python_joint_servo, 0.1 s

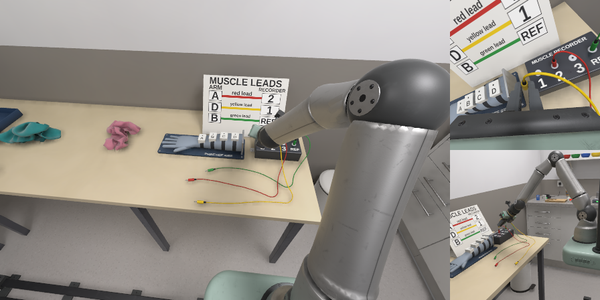R joints 13 27 25 121 40 -17 -19, 625 72 157, 73 6 -69, -21 -93 -30, 11. Torso joints 506. Base. Head 6 47. Camera 12 159 717, 68 7 -73, 10 -99 0
arm.servo_j([0.231, 0.465, 0.435, 2.112, 0.703, -0.296, -0.337])
arm.gripper.move(0.011)
torso.move(0.506)
base.move(0.000, 0.000, 0.000)
head.move(0.102, 0.821)

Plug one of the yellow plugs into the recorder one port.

arm.servo_j([0.018, 0.496, 0.208, 2.029, 0.929, -0.277, -0.612])
arm.gripper.move(0.000)
